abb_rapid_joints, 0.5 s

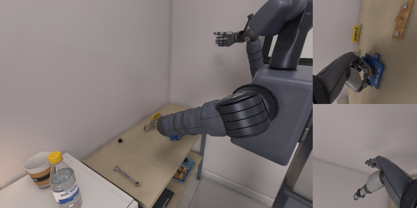R joints 56 61 2 128 37 -96 138, 495 -406 612, 95 30 6, 31 -91 -26, 96, tips 15 -12 123, 21 106 124, 4 106 125, -13 107 122, -28 104 102. L joints 60 -1 -96 83 14 -100 64, 511 -37 30, 15 53 -84, -97 22 -3, 4, tips 17 -31 107, 19 -57 109, 6 -44 74, -10 -40 66, -21 -39 60. Torso joints 699. Base. Camera -45 624 603, 68 -62 -39, -67 -74 -1
T_ROB_R: MoveAbsJ [56.3,60.8,2.3,128.2,37.4,-95.7,138.0], vmax, fine, tool0;
T_ROB_R: g_MoveTo 96.0;
T_ROB_R: Set_thumb [14.9,-12.0,123.1];
T_ROB_R: Set_index [21.1,105.6,124.2];
T_ROB_R: Set_middle [3.9,106.3,125.3];
T_ROB_R: Set_ring [-12.5,106.7,121.6];
T_ROB_R: Set_little [-28.2,104.4,102.2];
T_ROB_L: MoveAbsJ [59.8,-0.7,-96.1,83.3,13.9,-99.5,63.7], vmax, fine, tool0;
T_ROB_L: g_MoveTo 4.1;
T_ROB_L: Set_thumb [17.5,-31.3,106.7];
T_ROB_L: Set_index [18.6,-57.2,108.6];
T_ROB_L: Set_middle [5.9,-43.6,73.8];
T_ROB_L: Set_ring [-9.6,-39.8,65.7];
T_ROB_L: Set_little [-21.1,-38.7,59.6];
Set_torso [699.5];
Set_base [0.0,0.0,0.0];

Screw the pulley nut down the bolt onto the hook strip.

T_ROB_R: MoveAbsJ [56.1,60.8,2.5,128.2,37.5,-95.6,138.0], vmax, fine, tool0;
T_ROB_L: MoveAbsJ [68.0,16.1,-105.7,100.3,12.3,-62.4,42.1], vmax, fine, tool0;
T_ROB_L: g_MoveTo 0.0;
T_ROB_L: Set_thumb [18.5,-37.3,104.1];
T_ROB_L: Set_index [19.3,-53.4,106.3];
T_ROB_L: Set_middle [6.0,-43.7,68.5];
T_ROB_L: Set_ring [-9.5,-39.9,60.0];
T_ROB_L: Set_little [-20.0,-38.8,54.8];
